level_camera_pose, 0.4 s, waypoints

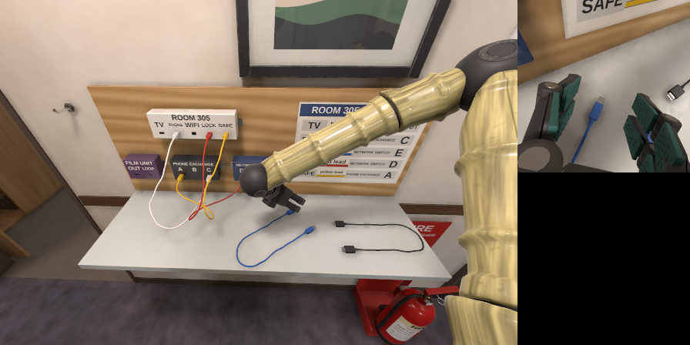R 110 492 515, 50 73 46, 68 0 -74, 65. Head -7 36. Camera 572, 0 59 81, 100 0 0
R527623379550573546568500426065 E500500

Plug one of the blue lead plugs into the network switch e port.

R528633379564535568572501431037
